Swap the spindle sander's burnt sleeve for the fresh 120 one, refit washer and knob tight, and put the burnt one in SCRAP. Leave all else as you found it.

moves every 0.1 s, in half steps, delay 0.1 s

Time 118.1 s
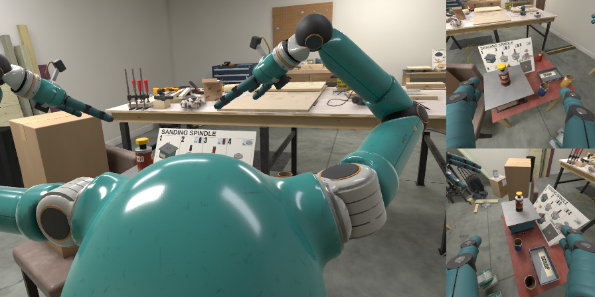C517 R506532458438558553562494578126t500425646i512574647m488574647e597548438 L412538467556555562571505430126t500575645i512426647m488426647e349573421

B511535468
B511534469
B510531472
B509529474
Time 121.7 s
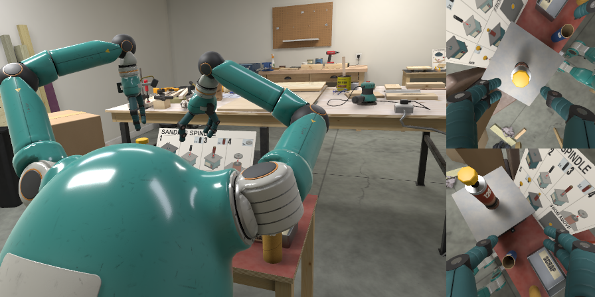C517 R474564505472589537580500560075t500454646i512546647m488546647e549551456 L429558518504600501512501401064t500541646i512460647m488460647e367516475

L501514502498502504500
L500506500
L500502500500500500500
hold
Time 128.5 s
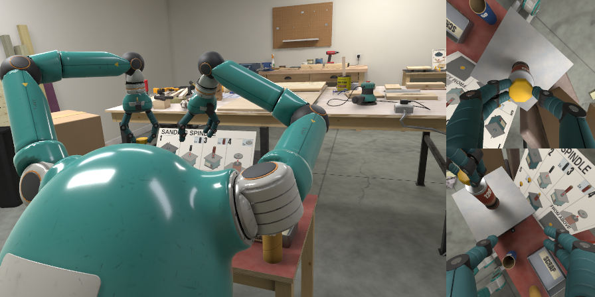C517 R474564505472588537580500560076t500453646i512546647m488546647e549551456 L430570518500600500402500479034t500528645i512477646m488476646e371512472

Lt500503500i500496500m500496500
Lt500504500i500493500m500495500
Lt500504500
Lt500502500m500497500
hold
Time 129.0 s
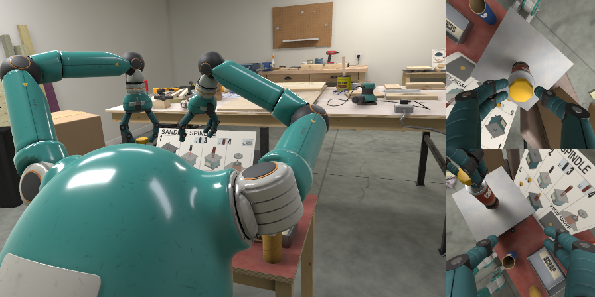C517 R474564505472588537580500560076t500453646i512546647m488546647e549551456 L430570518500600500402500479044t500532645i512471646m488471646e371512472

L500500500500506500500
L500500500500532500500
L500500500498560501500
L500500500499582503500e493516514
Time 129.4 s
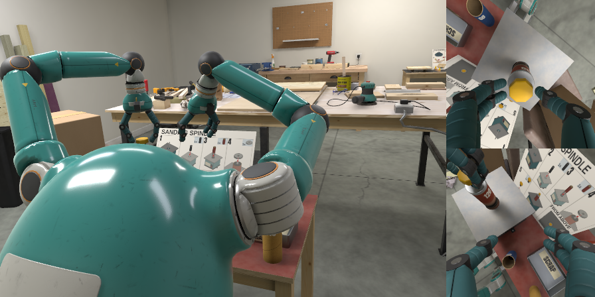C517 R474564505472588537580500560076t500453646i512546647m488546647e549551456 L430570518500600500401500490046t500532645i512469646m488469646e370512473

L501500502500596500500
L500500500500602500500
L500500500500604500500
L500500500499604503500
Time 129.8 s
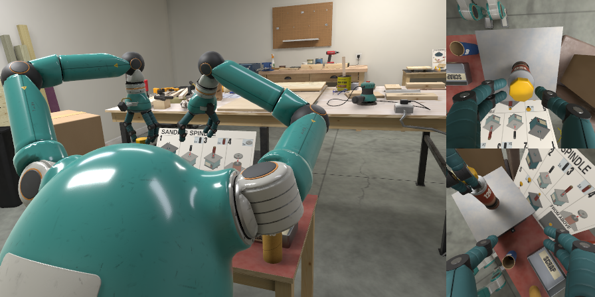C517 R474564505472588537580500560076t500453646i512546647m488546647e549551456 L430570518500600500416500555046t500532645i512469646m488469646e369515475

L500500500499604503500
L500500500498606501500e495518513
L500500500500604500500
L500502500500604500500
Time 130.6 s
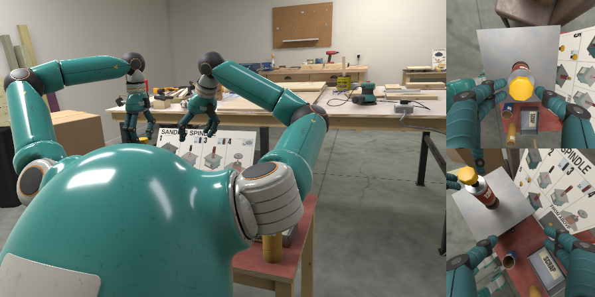C517 R474564505472588537580500560076t500453646i512546647m488546647e549551456 L430570518500600500556500583046t500532645i512469646m488469646e367520479

L499500498499602503500
L500500500499604503500
L500500500498604501500
L500500500498604501500
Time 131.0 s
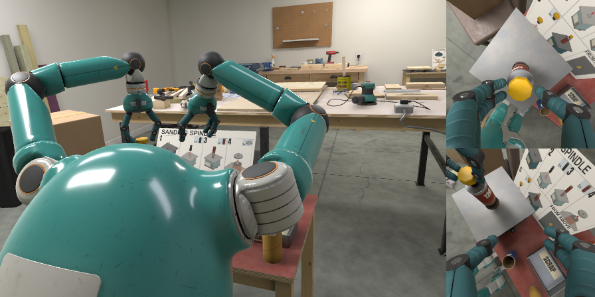C517 R474564505472588537580500560076t500453646i512546647m488546647e549551456 L430570518499600500598501520046t500532645i512469646m488469646e367522480

L500500500500604500500e497512507
L500500500500604500500
L500500500500602500500
L500500500498602501500
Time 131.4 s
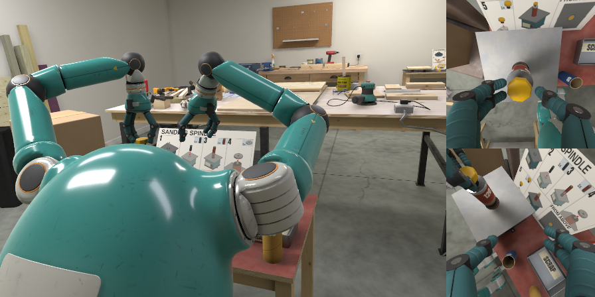C517 R474565505472588537580500560076t500453646i512546647m488546647e549551456 L430570518500600500588500453046t500532645i512469646m488469646e366524481

L500500500499604503500
L500500500501604502500e498510508
L500500500498602501500t500497500i500504500m500504500
L500500500498602501500t500496500m500505500
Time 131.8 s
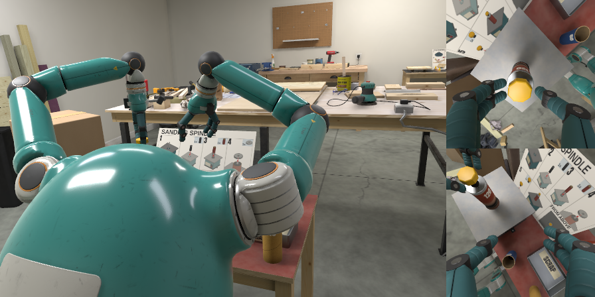C517 R474564505472588537580500560076t500453646i512546647m488546647e549551456 L430570518500600500520501402046t500532645i512469646m488469646e366525482

L500500500500602500500t500496500i500504500
L500500500500588500500t500496500i500504500m500505500
L500500500498568501500t500496500i500504500m500505500
L500500500499542503500t500501500i500504500m500501500
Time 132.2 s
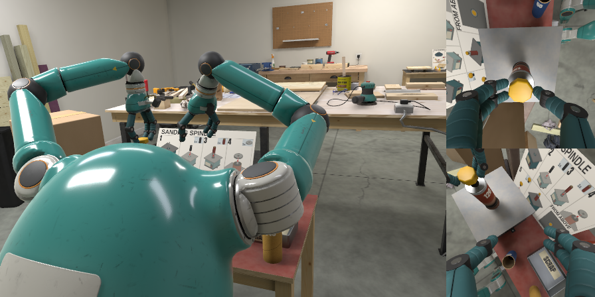C517 R474564505472588537580500560076t500453646i512546647m488546647e549551456 L430570518500600500449500414038t500528645i512473646m488474646e366526483

L500500500500518500500t500501500i500504500m500499500
L502500499500498500500i500504500
L500500500500480500500i500504500
L500500500500450500500t500497500i500501500m500503500e498504501
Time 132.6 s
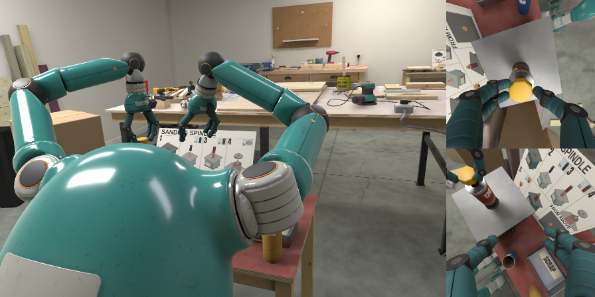C517 R474564505472588537580500560076t500453646i512546647m488546647e549551456 L430570518500600500434500425036t500529645i512477646m488475647e366526483

L500500500502424499500t500494499i500503499m500506499
L498502501502406499500
L500500500501396497500t500494498i500505498m500506498
L499500498499392498500t500493498i500506498m500506498
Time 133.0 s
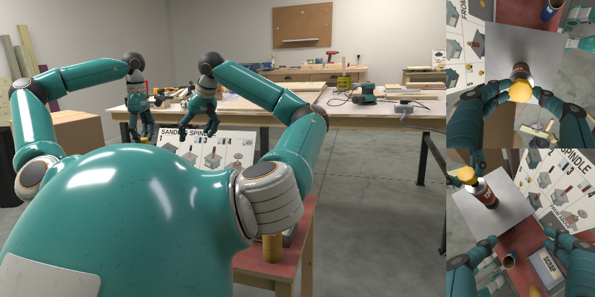C517 R474564505472588537580500560076t500453646i512546647m488546647e549551456 L430570518500600500481500402034t500527645i512478646m488475647e366526483

L499500498500392500500t500492498i500507498m500508498e501496497
L499500498500390500500t500492498i500508498m500509498
L499500498501390497500t500491497i500509497m500510497
L499498498501390497500
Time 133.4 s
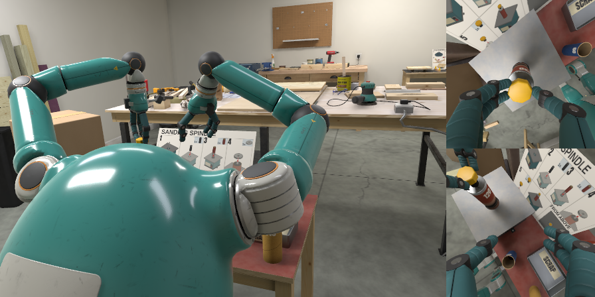C517 R474564505472588537580500560076t500453646i512546647m488546647e549551456 L430570518500600500550500413033t500526645i512477646m488475647e366525482

L499500496500390500500e499496496
L499500496500392500500m500509498
L499498496501392497500
L501498494501392497500
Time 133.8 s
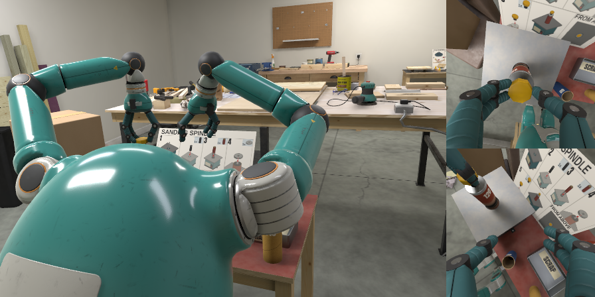C517 R474565505472588537580500560076t500453646i512546647m488546647e549551456 L429570519500600500599500488032t500526645i512478646m488476646e367523481

L502498496499390498500
L504498495500392500500e505492497
L504498495502392499500
L504498495501392497500
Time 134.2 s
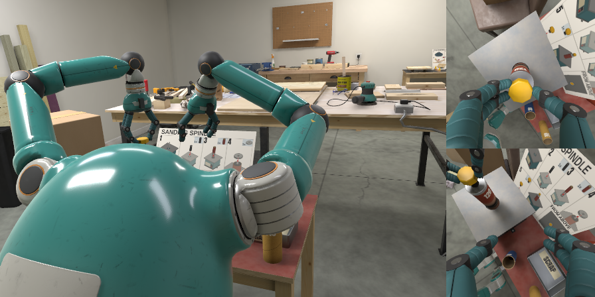C517 R474564505472588537580500560076t500453646i512546647m488546647e549551456 L429570519500600500582500557032t500526645i512478646m488476646e367521480

L505498497501390497500
L505498497501390497500e503490493
L504498499502390499500
L504498499502392499500
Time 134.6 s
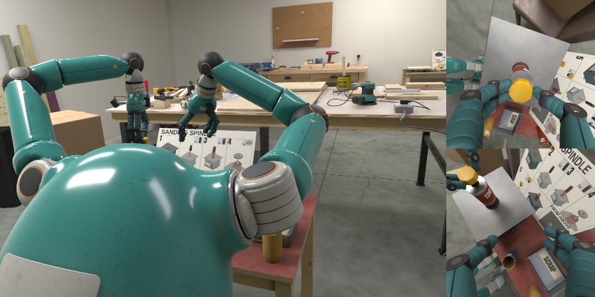C517 R474564505472588537580500560076t500453646i512546647m488546647e549551456 L429570518500600500504500600032t500527645i512479646m488477646e367519478

L504498499502392499500e504490492
L504498502501392497500t500489497i500507498
L504498502501392497500
L504498502502390499500
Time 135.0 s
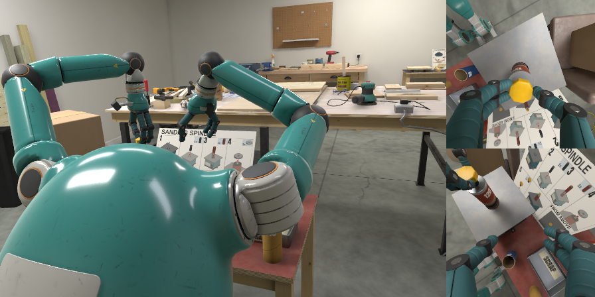C517 R474564505472588537580500560076t500453646i512546647m488546647e549551456 L429570518499600500437500578032t500527645i512479646m488477646e368516476

L501498502502392499500
L501498502502400499500e505488489
L501498502502414499500t500492498i500505499m500506498
L499498503502444499500t500497500i500502500m500502500
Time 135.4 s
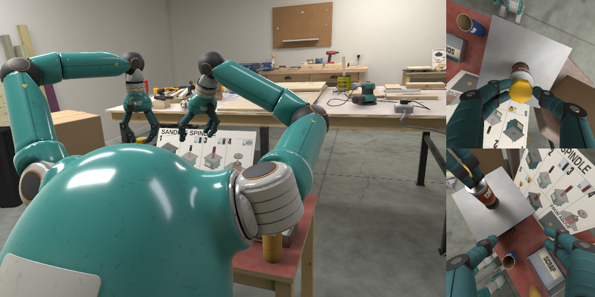C517 R474564505472588537580500560076t500453646i512546647m488546647e549551456 L430570518500600500400500499032t500527645i512479646m488476646e370513473

L499498503500474500500t500501500i500499500m500499500
L499500503500490500500t500502500i500498500m500498500
Lt500503500i500497500m500497500
Lt500504500i500497500m500496500
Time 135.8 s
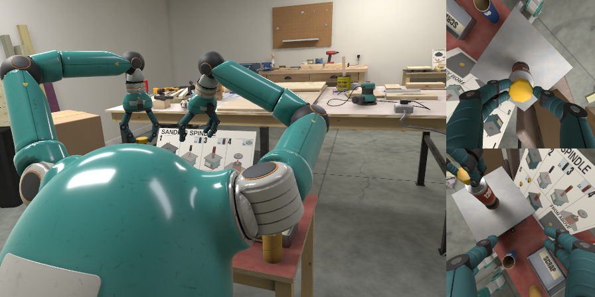C517 R474564505472588537580500560076t500453646i512546647m488546647e549551456 L430569518500600500404500473035t500528645i512477646m488475647e371512472

Lt500503500i500497500m500497500
Lt500500499
L500500500500506500500t500499500i500496500m500497500
L500500500500532500500t500500501
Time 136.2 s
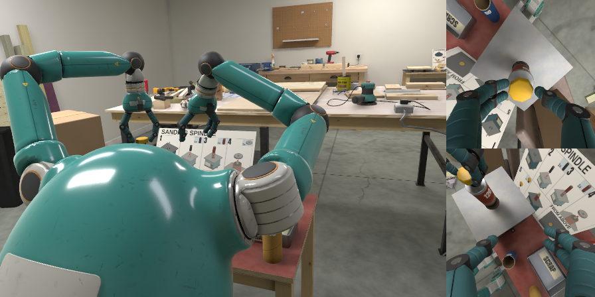C517 R474564505472588537580500560076t500453646i512546647m488546647e549551456 L430569518500600500404500472042t500532645i512474646m488472647e371512472

L500500500501560502500t500501501i500497500
L500500500499584503500i500498500
L502500499498600501500e491518516
L502500499498604501500
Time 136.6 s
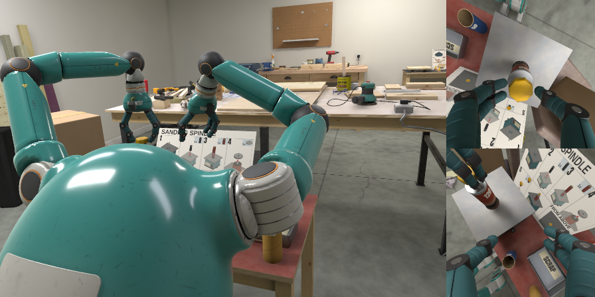C517 R474564505472588537580500560076t500453646i512546647m488546647e549551456 L430569518500600500401500513045t500532646i512470646m488469647e370513474

L498500501500604500500
L500500500500604500500
L500500500499604503500
L500500500499604503500e496516512
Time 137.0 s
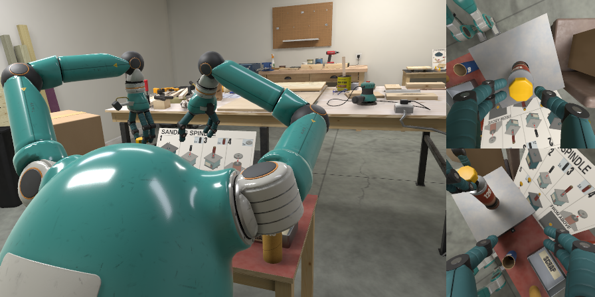C517 R474564505472588537580500560076t500453646i512546647m488546647e549551456 L430569518500600500439500580045t500532646i512470646m488469647e368516476

L500500500500606500500
L500500500500606500500
L502500499499604503500
L500500500499604503500
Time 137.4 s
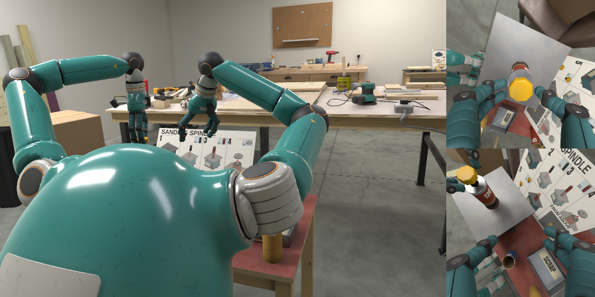C517 R474564505472588537580500560076t500453646i512546647m488546647e549551456 L430569518500600500514500599045t500532646i512470646m488469647e367519478

L500500500498606501500
L500500500500606500500e497514509
L500500500500604500500
L500500500498604501500
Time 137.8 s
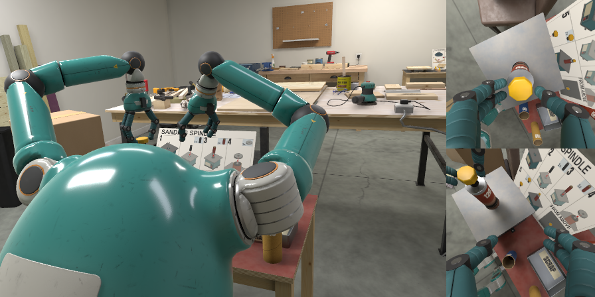C517 R474564505472588537580500560076t500453646i512546647m488546647e549551456 L430569518500600500581500559045t500532646i512470646m488469647e367521480

L500500500499606503500
L500502500501606502500
L500500500500604500500e496512508
L500500500498604501500
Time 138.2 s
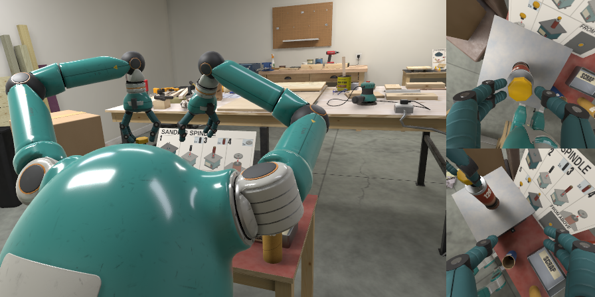C517 R474564505472588537580500560076t500453646i512546647m488546647e549551456 L430569518500600500599500484045t500532646i512470646m488469647e367523481

L500500500498606501500
L502500499500604500500
L500500500500604500500
L500502500499606503500e500510507
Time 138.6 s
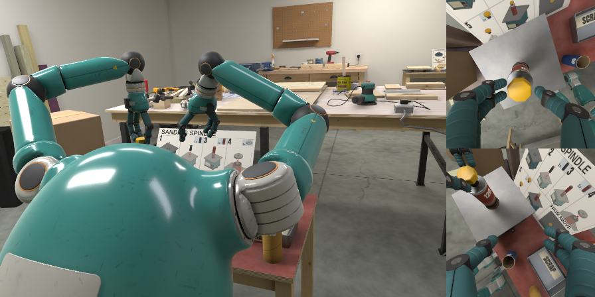C517 R474564505472588537580500560076t500453646i512546647m488546647e549551456 L430569518500600500558500419045t500532646i512470646m488469647e366524482

L500500500499604503500t500496500i500504500m500504500
L500500500498606501500t500495500m500505500
L500500500500602500500t500495500i500505500m500505500
L500500500500588500500t500495500i500504500m500505500
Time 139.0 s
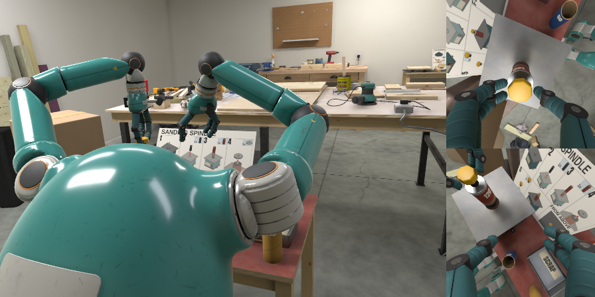C517 R474564505472588537580500560076t500453646i512546647m488546647e549551456 L430569518500600500482500402040t500529646i512472646m488472647e366526483

L500500500498568501500t500499500i500504500m500505500
L501500502498542501500i500504500m500501500
L501500502500520500500i500504501m500499500
L500500500500498500500i500505500e499506503
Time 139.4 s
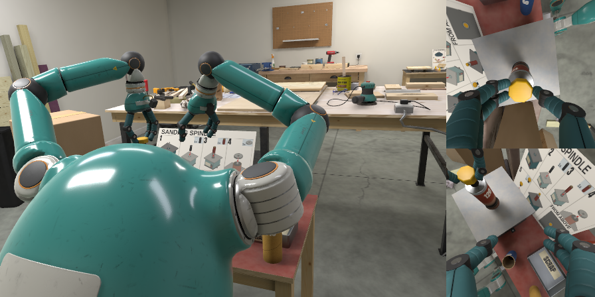C517 R474564505472588537580500560076t500453646i512546647m488546647e549551456 L430569518500600500438500422035t500527646i512475646m488475647e366526483

L500500500500480500500t500497499i500501499m500502499e499506503
L500502500500452500500t500492498i500504499m500506499
L500500500502424499500t500491498i500504499m500507499
L500500500502406499500t500493498i500504499m500505499
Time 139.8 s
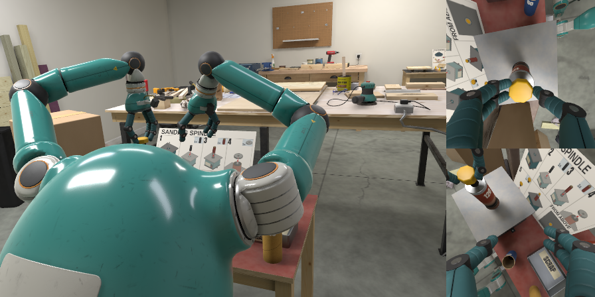C517 R474564505472588537580500560076t500453646i512546647m488546647e549551456 L430569518500600500449500414034t500527646i512477646m488475646e366527483

L500500500500396500500t500492498i500505498m500506498
L498500501500392500500t500492498i500506498m500507498e501496497
L498500501501390497500t500492498i500507498m500508498
L499500498501390497500t500491498
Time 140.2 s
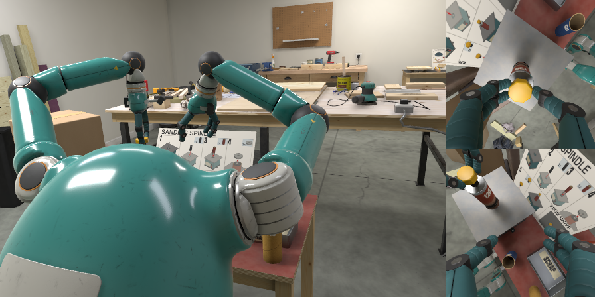C517 R474564505472588537580500560076t500453646i512546647m488546647e549551456 L430569518499600500512500401033t500526645i512477646m488475647e366525482

L499498498500390500500t500491497i500507498m500508498
L499500498500390500500t500490497i500508498m500509498e501494497
L499500498502392499500t500489496i500509497m500510497
L501498497502392499500
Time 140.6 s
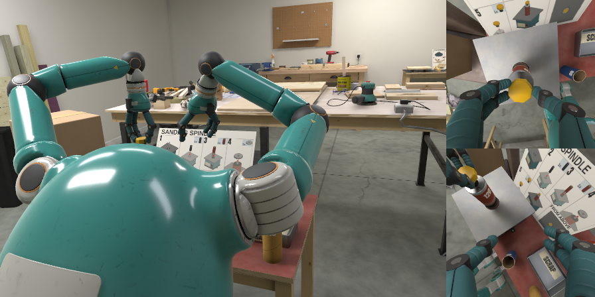C517 R474564505472588537580500560076t500453646i512546647m488546647e549551456 L430569519500600500587500450032t500526645i512477646m488475647e367524482

L501498497499390498500
L501498497501390497500t500489497e499496496
L502498496502390499500
L502498496502390499500
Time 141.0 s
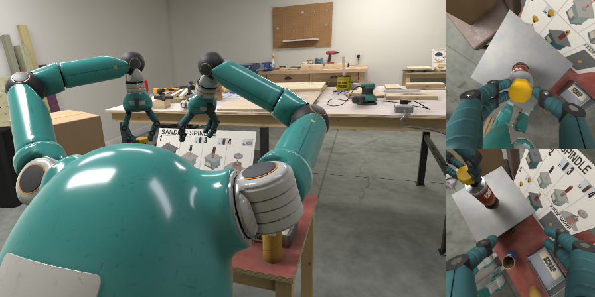C517 R474565505472588537580500560076t500453646i512546647m488546647e549551456 L429569519500600500596500530032t500526645i512478646m488476646e367522480

L502498496501392497500
L502498496501392497500e501492494
L503498498501392497500
L503498498501390497500
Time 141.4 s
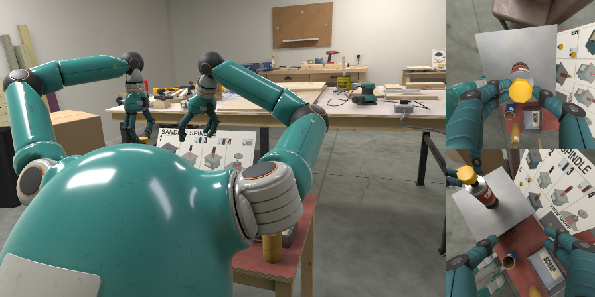C517 R474564505472588537580500560076t500453646i512546647m488546647e549551456 L429569518500600500543500590032t500526645i512478646m488476646e367520479

L504498499502390499500
L504498499502392499500e505490494
L504498499501392497500
L503498501501390497500
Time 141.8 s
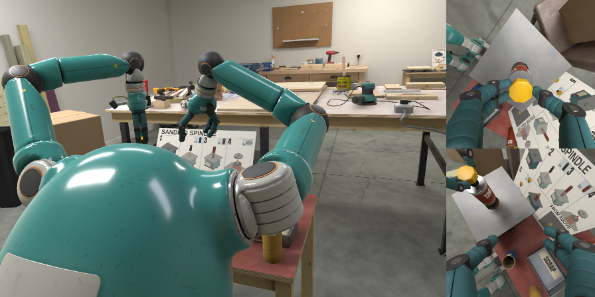C517 R474564505472588537580500560076t500453646i512546647m488546647e549551456 L429569518499600500463500593032t500526645i512478646m488476646e368518477

L503498501502392499500
L504498502502392499500e508486490
L502498503502392499500
L501498502501400497500
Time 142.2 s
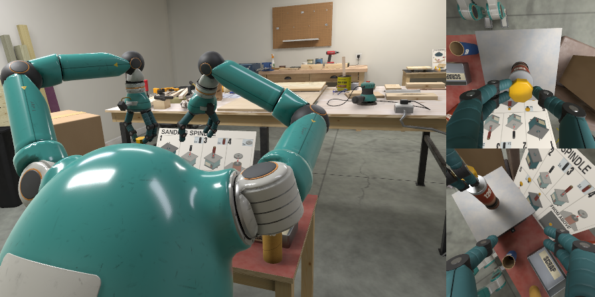C517 R474564505472588537580500560076t500453646i512546647m488546647e549551456 L429569518500600500407500536032t500527645i512478646m488476646e369515475

L501498502502414499500t500491498i500506499m500507499
L499498503502444499500t500497500i500502500m500502500
L499498503500474500500t500501500i500499500m500499500
L499500503500492500500t500502500i500498500m500498500e499504503
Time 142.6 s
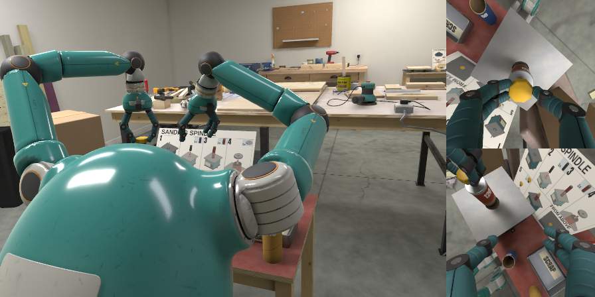C517 R474564505472588537580500560076t500453646i512546647m488546647e549551456 L430569518500600500403500476033t500527646i512477646m488476646e371511472

L499500503t500503499i500497499m500497499
Lt500504500i500496500m500496500
hold
Lt500502500i500497500
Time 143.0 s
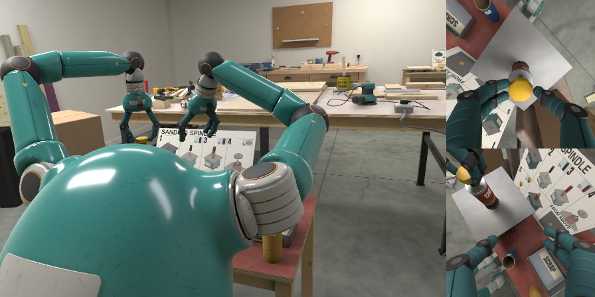C517 R474564505472588537580500560076t500453646i512546647m488546647e549551456 L430569518500600500404500472039t500530645i512474646m488473646e371512472

L500500500500504500500i500497500m500498500
L500500500500530500500i500497500
L500500500500562500500
L500500500498586501500m500499500
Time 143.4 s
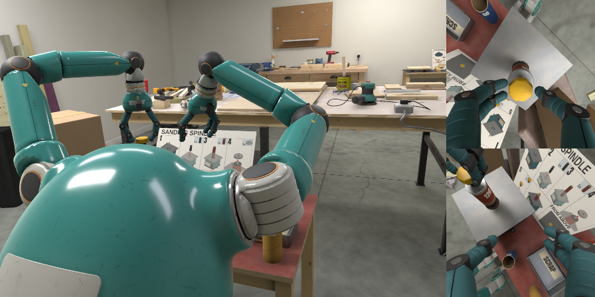C517 R474564505472588537580500560076t500453646i512546647m488546647e549551456 L430569518500600500402500481044t500532645i512471646m488470646e370512473

L500500500499598503500
L502500499501604502500e491518516
L502502499498604501500
L500502500498604501500
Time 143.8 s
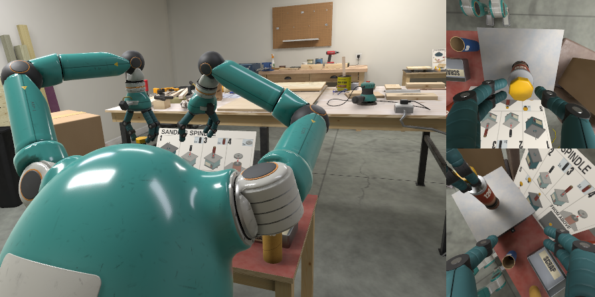C517 R474564505472588537580500560076t500453646i512546647m488546647e549551456 L430569518500600500409500541045t500532645i512470646m488470646e369515475

L500500500500604500500
L500498500501606502500i500499500
L500500500499604503500
L500500500498604501500e496516512
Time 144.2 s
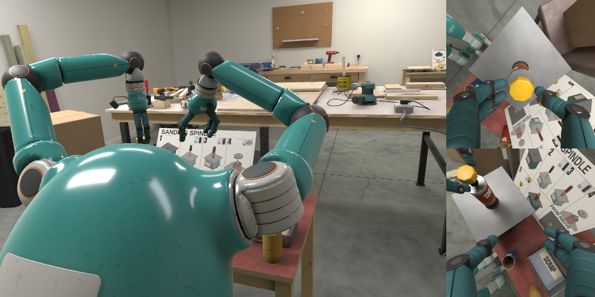C517 R474564505472588537580500560076t500453646i512546647m488546647e549551456 L430569518500600500475500597045t500532645i512470646m488469646e368518477

L500500500498604501500
L498502501501606502500
L500500500501606502500
L502500499498606501500
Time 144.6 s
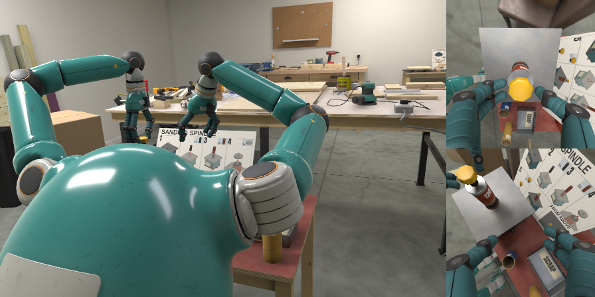C517 R474564505472588537580500560076t500453646i512546647m488546647e549551456 L430569518500600500542500591045t500532645i512469646m488469646e367520479

L500500500498604501500
L500500500498604501500e497514509
L500500500500606500500
L500500500500604500500
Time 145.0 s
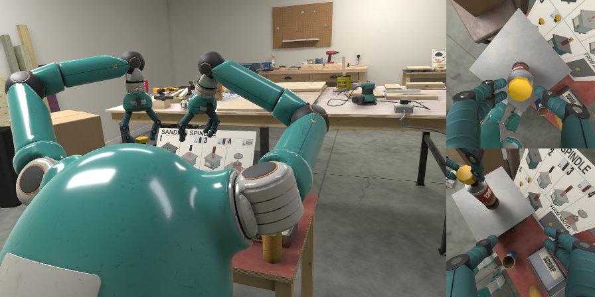C517 R474564505472588537580500560076t500453646i512546647m488546647e549551456 L430569518500600500597500524045t500532645i512469646m488469646e367522480

L500500500501606502500
L500500500499604503500
L500500500498606501500
L500500500498606501500e498512508
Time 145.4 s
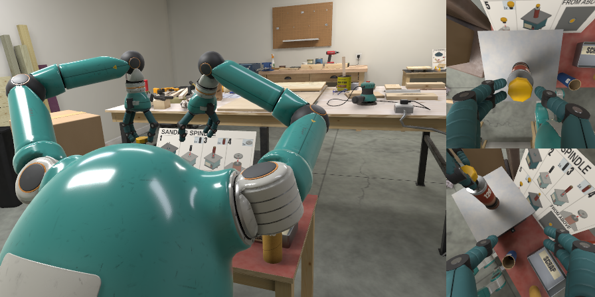C517 R474564505472588537580500560076t500453646i512546647m488546647e549551456 L430569518500600500585500448045t500532645i512469646m488469646e366524481

L500500500500604500500
L500502500500604500500
L500500500501606502500t500496500i500503500m500504500
L500500500499606503500t500495500i500504500
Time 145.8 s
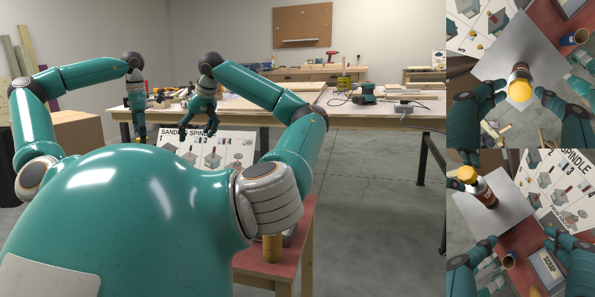C517 R474564505472588537580500560076t500453646i512546647m488546647e549551456 L430569518500600500522500402045t500532645i512469646m488469646e366526483

L500500500498602501500t500495500m500505500
L500500500498586501500t500495500i500504500m500504500e500510507
L500500500500568500500t500499500i500504500m500504500
L501500502500542500500t500501500i500504500m500504500
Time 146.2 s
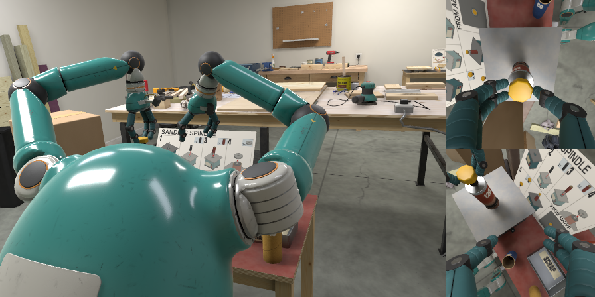C517 R474564505472588537580500560076t500453646i512546647m488546647e549551456 L429569518500600500451500413037t500528646i512473646m488474646e366527483

L501500502500520500500i500504500m500499500
L500500500500500500500i500504501
L500500500500480500500t500499500i500504500
L500500500500450500500t500497500i500501500m500502500
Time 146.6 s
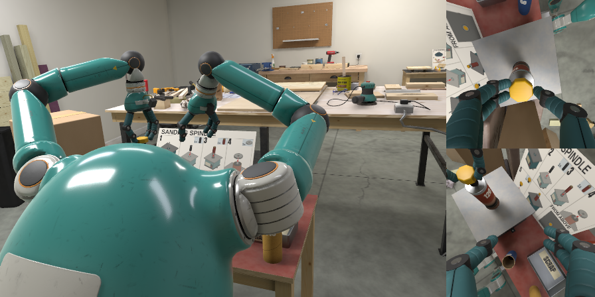C517 R474564505472588537580500560076t500453646i512546647m488546647e549551456 L430569518500600500435500424036t500529646i512477646m488475647e366527484

L500500500500424500500t500494498i500503498m500505499
L500500500502406499500t500494498i500503499
L500500500502396499500t500494498i500504499m500505499e499500498
L500500500501392497500t500494499i500505499m500505499
